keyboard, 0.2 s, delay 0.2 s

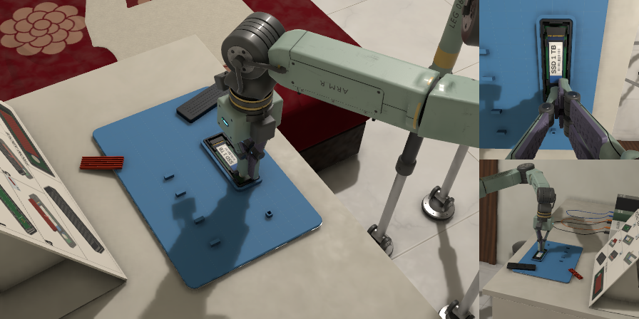R 38 832 703, -1 100 -1, 85 1 53, 0. Camera 1628, 3 76 65, 100 -3 0

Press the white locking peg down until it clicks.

> r10
